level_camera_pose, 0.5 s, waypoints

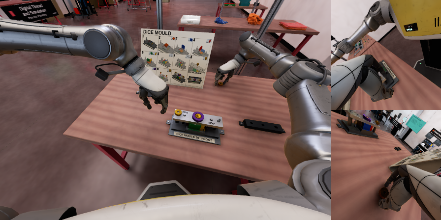R 368 449 611, 0 100 0, -98 0 -18, 25, tips 14 22 134, 17 80 135, 6 47 80, -11 44 71. L -37 315 270, 0 100 0, -93 0 38, 23, tips 14 -24 134, 16 -78 136, 7 -47 80, -11 -44 71. Base. Camera 467, 0 77 64, 100 0 0
R592612403500600500402500482025t500500500i500500500m500500500r500500500 L491579317500600500407500538023t500500500i500500500m500500500r500500500 B500500500

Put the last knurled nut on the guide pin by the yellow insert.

R592612403500600500402500482011t502510500i500490500r500500499 L491579317500600500407500538022i500501500
